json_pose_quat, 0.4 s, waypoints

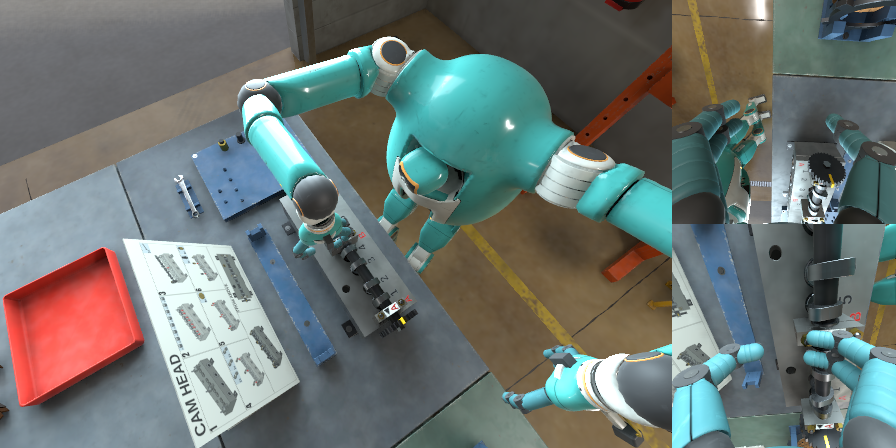R 445 -67 158, 0 0 -100, -94 33 0, 41, tips 0 -29 130, 12 30 132, -12 28 131. L 386 390 228, -1 1 -100, 97 -26 -1, 95, tips 0 57 145, 12 -56 146, -12 -55 147. Base. Camera 597 123 822, -29 -29 -91, -68 73 -1
{"right": {"position": [0.445, -0.067, 0.158], "rotation": [0.000, -0.578, 0.816, 0.002], "gripper": 0.041, "thumb": [0.000, -0.029, 0.130], "index": [0.012, 0.030, 0.132], "middle": [-0.012, 0.028, 0.131]}, "left": {"position": [0.386, 0.390, 0.228], "rotation": [0.005, -0.794, -0.608, 0.001], "gripper": 0.095, "thumb": [0.000, 0.057, 0.145], "index": [0.012, -0.056, 0.146], "middle": [-0.012, -0.055, 0.147]}, "base": [0.000, 0.000, 0.000]}

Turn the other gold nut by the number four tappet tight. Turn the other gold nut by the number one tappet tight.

{"right": {"position": [0.431, -0.062, 0.168], "gripper": 0.040, "thumb": [0.000, -0.029, 0.129], "index": [0.012, 0.029, 0.131]}, "left": {"position": [0.386, 0.389, 0.228], "gripper": 0.096, "middle": [-0.012, -0.056, 0.147]}, "base": [0.001, 0.000, 0.001]}
